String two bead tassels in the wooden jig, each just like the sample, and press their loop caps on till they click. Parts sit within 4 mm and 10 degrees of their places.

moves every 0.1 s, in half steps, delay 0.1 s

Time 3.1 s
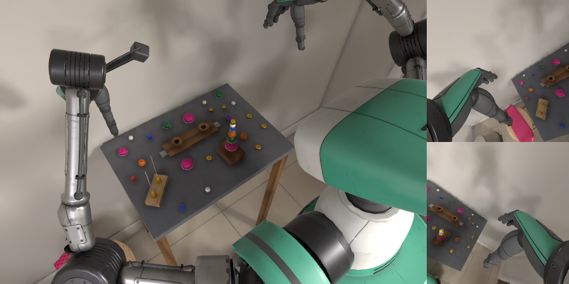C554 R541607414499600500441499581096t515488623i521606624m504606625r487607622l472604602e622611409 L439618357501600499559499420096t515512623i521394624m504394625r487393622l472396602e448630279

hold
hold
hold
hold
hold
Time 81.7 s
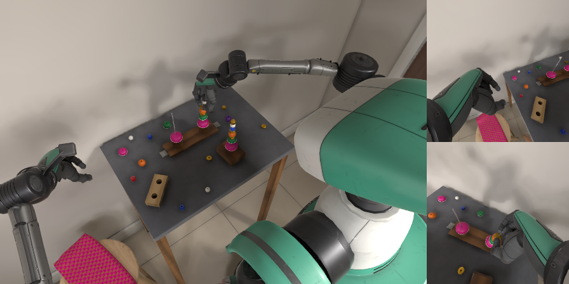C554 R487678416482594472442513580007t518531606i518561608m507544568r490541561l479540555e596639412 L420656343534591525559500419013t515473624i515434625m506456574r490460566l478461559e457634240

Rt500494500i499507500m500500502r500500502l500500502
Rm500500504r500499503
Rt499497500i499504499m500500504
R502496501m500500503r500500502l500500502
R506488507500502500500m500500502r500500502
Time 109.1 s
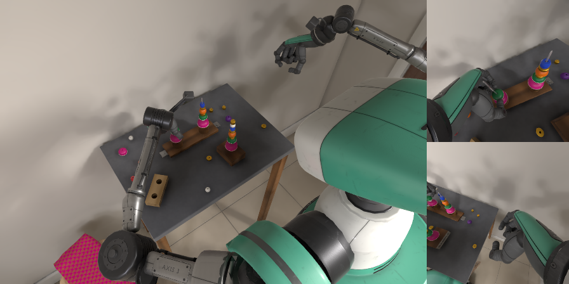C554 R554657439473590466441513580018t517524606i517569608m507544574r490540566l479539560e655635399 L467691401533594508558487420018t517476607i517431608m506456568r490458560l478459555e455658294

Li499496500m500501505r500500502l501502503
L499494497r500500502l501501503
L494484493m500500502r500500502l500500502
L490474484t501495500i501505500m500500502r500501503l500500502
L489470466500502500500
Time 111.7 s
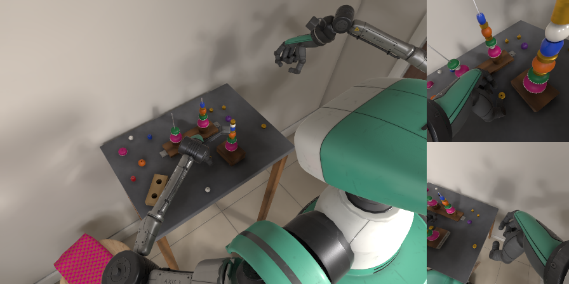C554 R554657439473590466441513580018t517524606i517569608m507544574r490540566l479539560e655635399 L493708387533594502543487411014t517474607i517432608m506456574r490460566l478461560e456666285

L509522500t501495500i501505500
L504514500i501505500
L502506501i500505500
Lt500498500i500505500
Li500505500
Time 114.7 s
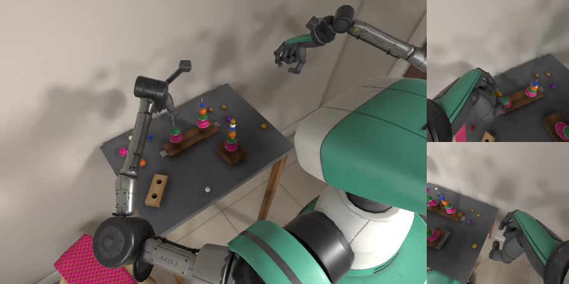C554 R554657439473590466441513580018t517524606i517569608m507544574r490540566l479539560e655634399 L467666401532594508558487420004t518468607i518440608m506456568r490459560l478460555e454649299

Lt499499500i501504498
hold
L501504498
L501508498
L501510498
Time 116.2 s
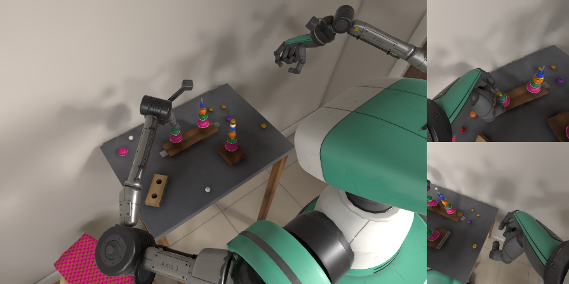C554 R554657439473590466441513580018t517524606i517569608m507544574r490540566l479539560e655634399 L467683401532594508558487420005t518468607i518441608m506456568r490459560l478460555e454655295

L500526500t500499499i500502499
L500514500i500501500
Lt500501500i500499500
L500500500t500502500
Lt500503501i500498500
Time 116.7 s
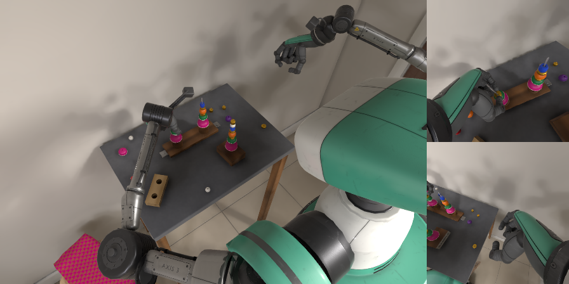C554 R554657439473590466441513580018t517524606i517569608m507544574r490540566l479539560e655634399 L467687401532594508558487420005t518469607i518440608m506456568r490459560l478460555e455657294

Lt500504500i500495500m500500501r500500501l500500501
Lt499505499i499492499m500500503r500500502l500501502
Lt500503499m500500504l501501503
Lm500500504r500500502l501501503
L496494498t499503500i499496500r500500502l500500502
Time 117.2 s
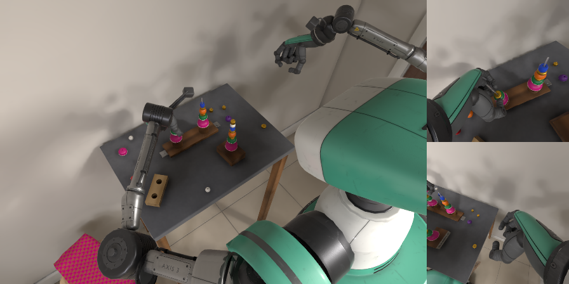C554 R554657439473590466441513580018t517524606i517569608m507544574r490540566l479539560e655634399 L467687401532594508558487420015t517475607i517432607m506457572r490459562l479461557e455657294

L491486496t499503500m500500502r500500502l500500502
L483484490500498500500r500500502
L471490482500496500500
L457502474500494500500r500501501
L442518463500490500500
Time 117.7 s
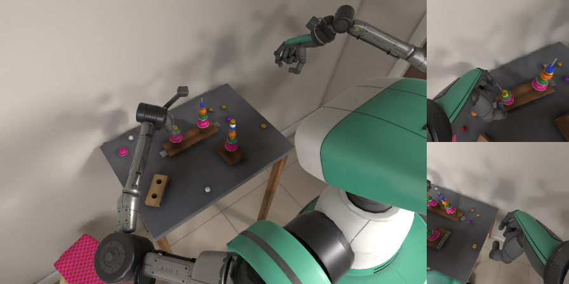C554 R554657439473590466441513580018t517524606i517569608m507544574r490540566l479539560e655634399 L462685399532594509560487421020t517478607i517429607m506457574r490459565l479461560e454656292

L430532455500488500500
L422540449500488500500
L424542450500488500500
L431540453500488500500e494496451
L443538461500490500500
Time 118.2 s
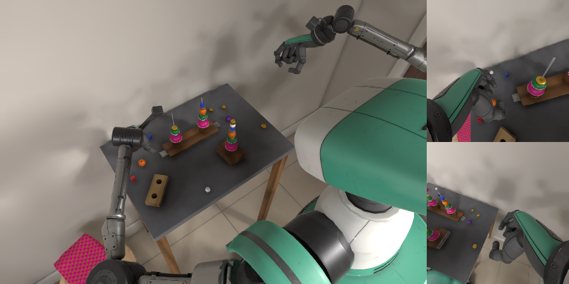C554 R554657439473590466441513580018t517524606i517569608m507544574r490540566l479539560e655634399 L444694387531594512568487427020t516478607i517429607m506457574r490460566l479461560e452657279

L456538471500492500500
L475536482500494500500
L491530491
L501520498
hold
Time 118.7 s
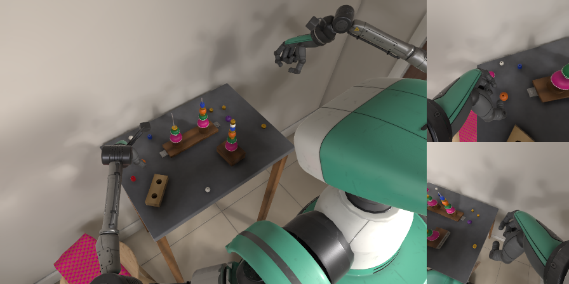C554 R554657439473590466441513580018t517524606i517569608m507544574r490540566l479539560e655635399 L437703381530594514571487431020t516478607i517429607m506457574r490460566l479461560e452657273

L502502501
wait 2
L504508502
L505518502
L508526506
L508526506t500497500i500503500
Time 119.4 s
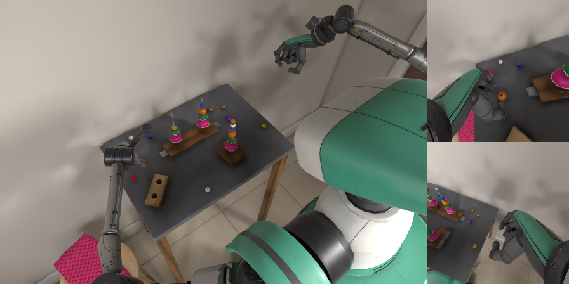C554 R554657439473590466441513580018t517524606i517569608m507544574r490540566l479539560e655635399 L437705381530594514571487431020t516478607i517429607m506457574r490460566l479461560e452658273

L507522503t501495500i501505500
L504514502
L502506501i501505500
Li500505500
Lt500498499i500505500
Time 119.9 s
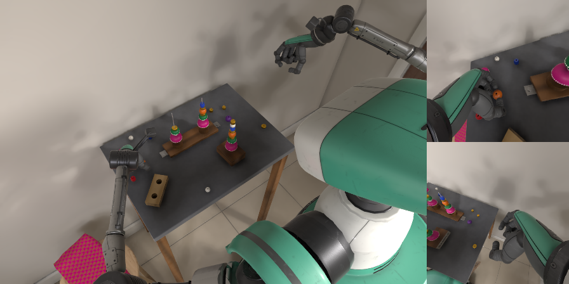C554 R554657439473590466441513580018t517524606i517569608m507544574r490540566l479539560e655635399 L439710382530594514571487431012t517473607i518434608m506457574r490460566l479461560e453660274

Lt500497500i500505500
Lt500500499i500501500
Lt500499499i500502499m500500499r500500499l500500499
Lm500500497r500500497l500500497
L500490500t500497500i500503499
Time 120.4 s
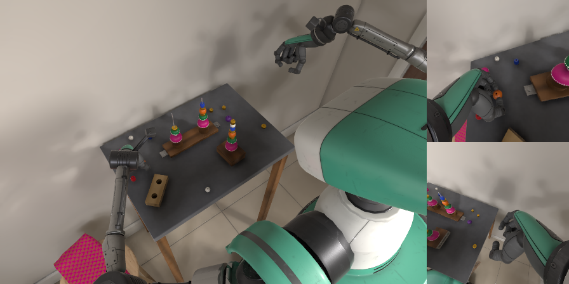C554 R554657439473590466441513580018t517524606i517569608m507544574r490540566l479539560e655635399 L439710382530594514571487431009t517472606i518438608m506457574r490460565l478461559e453660274

L502478501m500500497r500500497l501500497
L509462504i501504498m500500497r500500497l501499498
L517448510500502500500t500498499m500500497r500499498
L531434519500506500500
L541424525500508500500
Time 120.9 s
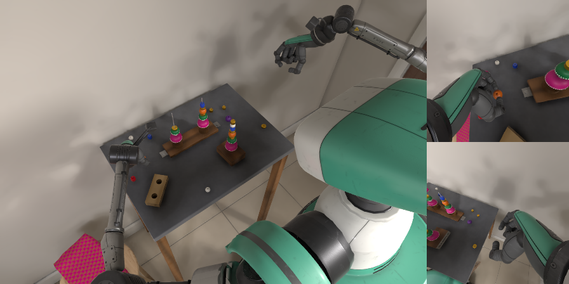C554 R554657439473590466441513580018t517524606i517569608m507544574r490540566l479539560e655635399 L441701384530594513571487431008t518471607i518438608m507456569r490459561l479460555e452658276

L549418531498510499500e496478538
L550416534498510499500e497474545
L552416535500510500500
L553418533500510500500
L551422532500508500500
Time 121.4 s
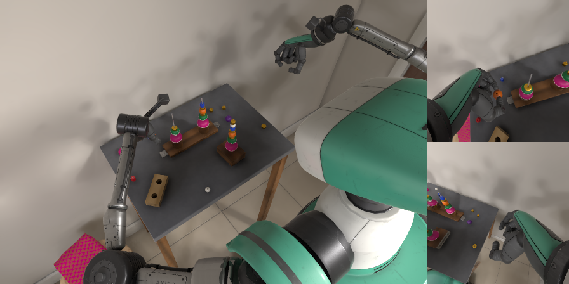C554 R554657439473590466441513580018t517524606i517569608m507544574r490540566l479539560e655634399 L453681392531594511565487425008t518471607i518438608m507457568r490459561l479460555e452653287

L548426531500508500500
L540438527500508500500
L536448523500506500500
L529466518500506500500
L523482513
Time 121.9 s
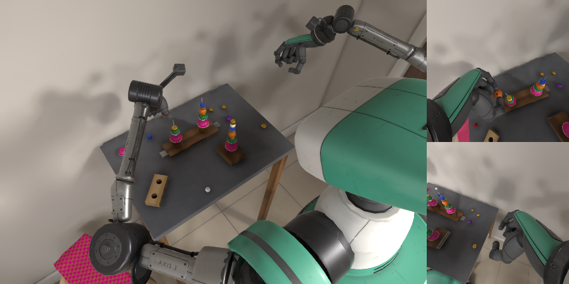C554 R554657439473590466441513580018t517524606i517569608m507544574r490540566l479539560e655634399 L463665399532594509560487421008t518471607i518438608m507457568r490459561l479460555e453648297

L514500508
L506510505
hold
hold
hold
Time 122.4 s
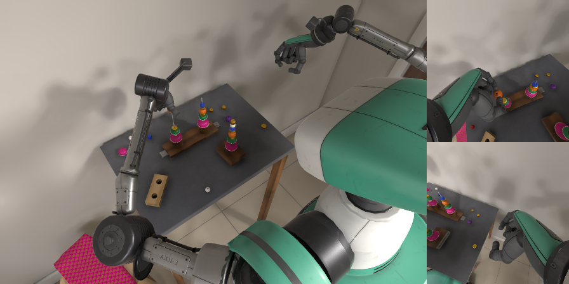C554 R554657439473590466441513580018t517524606i517569608m507544574r490540566l479539560e655634399 L467665401532594508559487420008t518471607i518438608m507457568r490459561l479460555e454648299

L501504498
L501508498
L501510498
L501510498
L500510500
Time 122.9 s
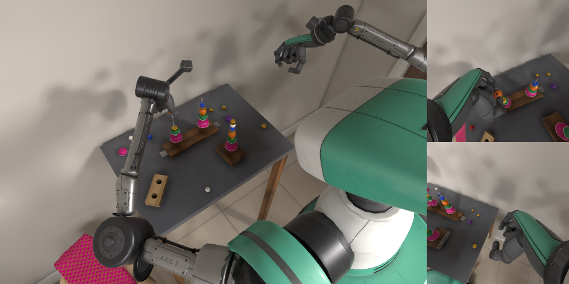C554 R554657439473590466441513580018t517524606i517569608m507544574r490540566l479539560e655634399 L467666401532594508559487420008t518471607i518438608m507457568r490459561l479460555e454649299

L500510500
L498516499
L498526499
L498542499e499512488
L500552500e498514486
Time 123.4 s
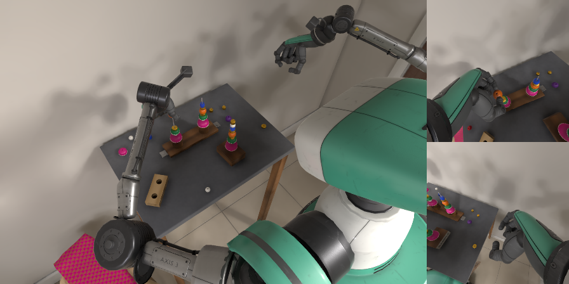C554 R554657439473590466441513580018t517524606i517569608m507544574r490540566l479539560e655634399 L467673401532594508559487420008t518471607i518438608m507457568r490459561l479460555e454651297

L500552500
L500544500
L501534498
L501522498i500503499m500500499r500500499l500500499
L500512500t500499500i500501500
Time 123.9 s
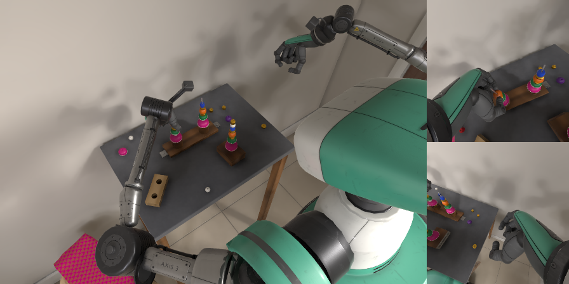C554 R554657439473590466441513580018t517524606i517569608m507544574r490540566l479539560e655635399 L467683401532594508559487420008t518471607i518438608m507457568r490459561l479460555e454655295

L500506500t500501500i500499500m500500501r500500501l500500501
Lt500502500i500499500m500500501r500500501l500500501
Lt500503500i500498499
Lt500503501i500497500
Lt499505500i499493500m500500501
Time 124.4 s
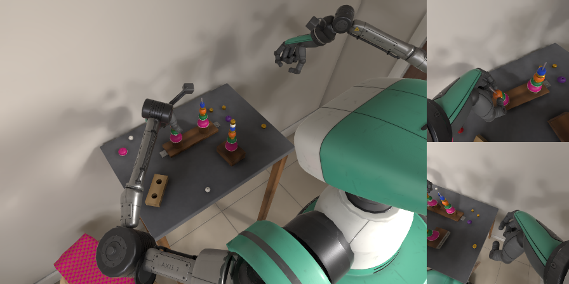C554 R554657439473590466441513580018t517524606i517569608m507544574r490540566l479539560e655635399 L467684401532594508559487420011t518473607i518436608m507457568r491459561l479460555e454655295

L500498500i499493500m500500503r500500502l500500502
Lm500500504
Lm500500504
L498494499r499500502l500500502
L493486497
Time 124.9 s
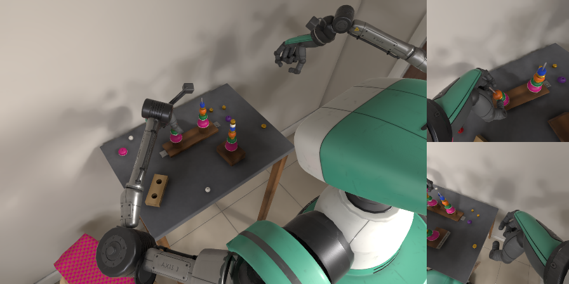C554 R554657439473590466441513580018t517524606i517569608m507544574r490540566l479539560e655635399 L467684401532594508559487420020t517477607i517429608m506457573r491459563l478460557e454655295

L483482494500494500500t500497499i500502500m500500501r500501503l501501502
L471486491500488500500t500496499i500503499m500500499r500500501l501501500
L460498491499482502500t500498500i500502500m500500501r500500501l500501501
L451508493497476503500t500500499i500501500
L444518497497470503500t500499499i500502499m500500498r500500498l500500498
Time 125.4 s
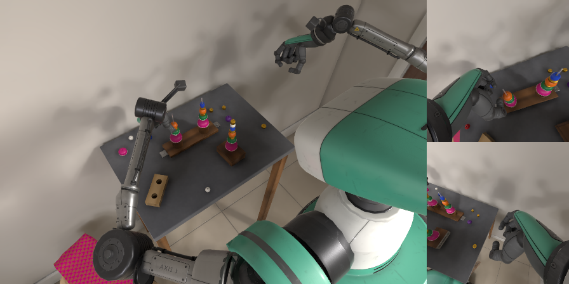C554 R554657439473590466441513580018t517524606i517569608m507544574r490540566l479539560e655635399 L460681400530595511566487426016t517475606i517431608m506457574r490460566l479461559e453654294

L442524502497466503500t500499500i500501500m499500500r500500501l501500500
L442528507497464503500t500499500i500502499m500500499r500500499l501500499
L442528511497464503500t500499501i500501501m500500502r500500501l500500501
L441528513497464503500t500499500i500502500m500499500
L441530513497464503500i500500501m500500501
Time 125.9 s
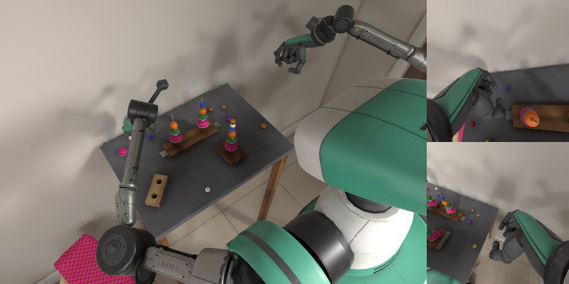C554 R554657439473590466441513580018t517524606i517569608m507544574r490540566l479539560e655635399 L444688401525596516586486450013t517473606i517433607m506457574r490460565l479461559e454655296

L443530514497464503500
L444532516497466503500
L446530517497466503500e516494538
L451530515497468501500e516492538
L458528514499474502500
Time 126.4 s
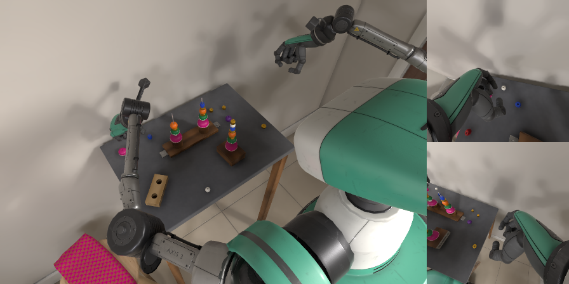C554 R554657439473590466441513580018t517524606i517569608m507544574r490540566l479539560e655635399 L428697405517597519597486482013t517473606i517433608m506457574r490460566l478461559e458654307

L468530512499480502500
L481528509499486502500
L490526507499492502500
L498518505
L499508502
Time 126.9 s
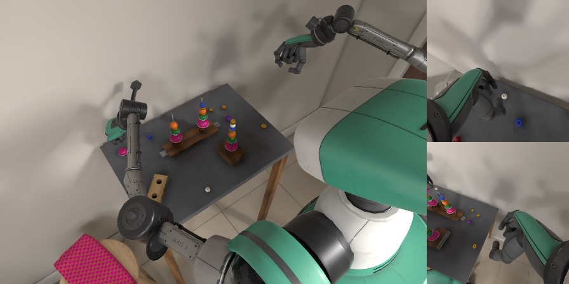C554 R554657439473590466441513580018t517524606i517569608m507544574r490540566l479539560e655635399 L423704407515597520599487493013t517473606i517433608m506457574r490460566l478461559e462655312

hold
hold
hold
L503508503
L505518504
L506526507
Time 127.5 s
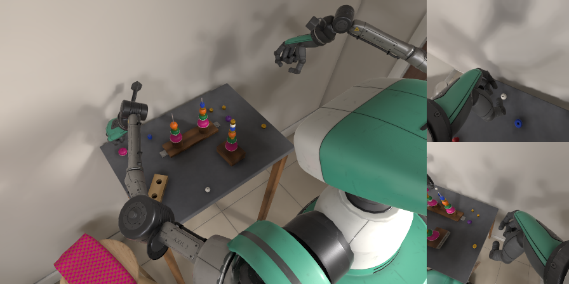C554 R554657439473590466441513580018t517524606i517569608m507544574r490540566l479539560e655635399 L423705407514597520599487493013t517473606i517433608m506457574r490460566l478461559e462656312

L506526507t500498501i500503500
L506522507t501496501i501505500
L503516503i501505500
Lt500497500i500505500
Li500505500
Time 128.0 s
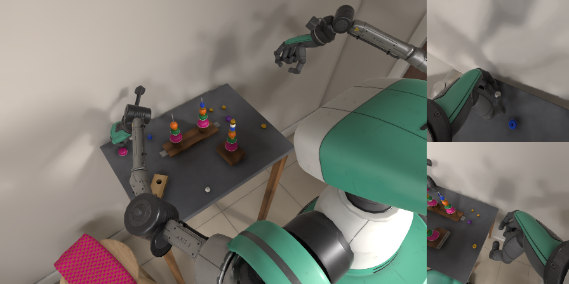C554 R554657439473590466441513580018t517524606i517569608m507544574r490540566l479539560e655635399 L425711409514597520599487493007t518470607i518437608m506457574r490460566l478461559e464658314

Lt500498500i501505500
Lt500497500i501506500
Lt500501499i500501499
Lt500499498i500502498m500500498r500500499l501500499
L501498498m500500497r500500497l501500498
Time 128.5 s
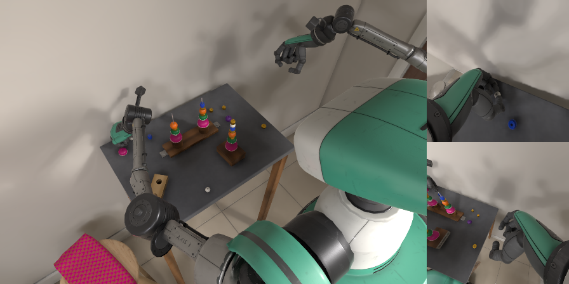C554 R554657439473590466441513580018t517524606i517569608m507544574r490540566l479539560e655635399 L425711409514597520599487493004t517468607i518442608m506457574r490460566l478461559e464658314

L503488499t500497499i500503499m500500497l501500497
L504476500m500500497r500500497
L521460503500508500500m500500497r500499498l500499498
L540450505500516500500r500499498
L562442509500524500500l500499499
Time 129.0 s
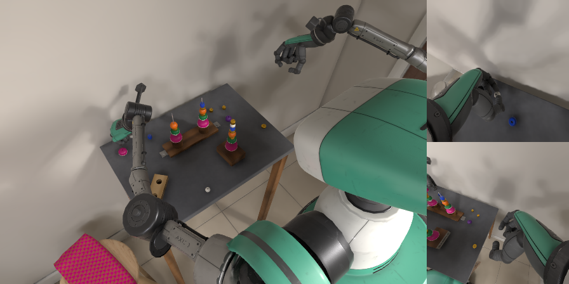C554 R554657439473590466441513580018t517524606i517569608m507544574r490540566l479539560e655635399 L426707409515597520599487491003t517467607i518442609m506457570r490460562l479461556e463657313

L578440512498530499500e489484491
L589438512498534499500e492482494
L593436514500536500500e494482499
L595436513500538500500
L594438510498538499500i501504498
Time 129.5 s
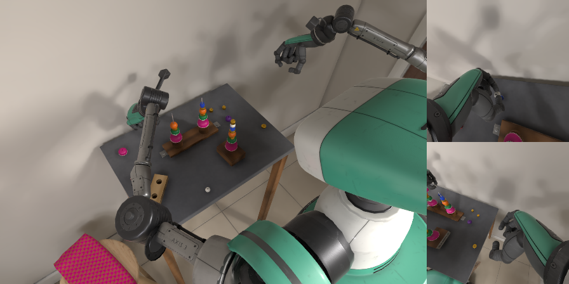C554 R554657439473590466441513580018t517524606i517569608m507544574r490540566l479539560e655635399 L446691412519597515593488466002t517467607i518442609m506457569r490459561l479460555e461653311

L594436510499536497500m500499499r500500499l500500499
L593436509499536497500
L591434508500536500500
L589434508500536500500
L583442507500532500500
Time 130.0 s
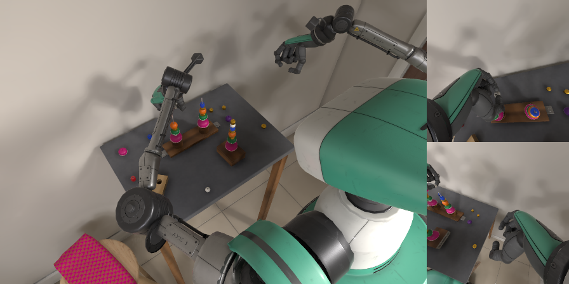C554 R554657439473590466441513580018t517524606i517569608m507544574r490540566l479539560e655635399 L473673415523597508575487435003t517467607i519442609m506456568r490459560l478460554e463648316

L572452506498528499500e513474524
L557466506498524499500
L542482504500518500500
L525500503500510500500
L513510501501506498500
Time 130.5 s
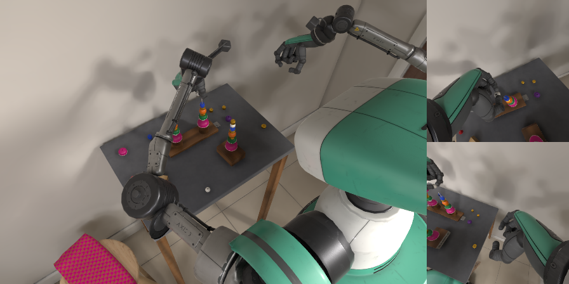C554 R554657439473590466441513580018t517524606i517569608m507544574r490540566l479539560e655635399 L487664417524597502560487421003t517467607i519442609m506456568r490459560l478460554e465644320

hold
hold
hold
L500500500
hold
L503504499
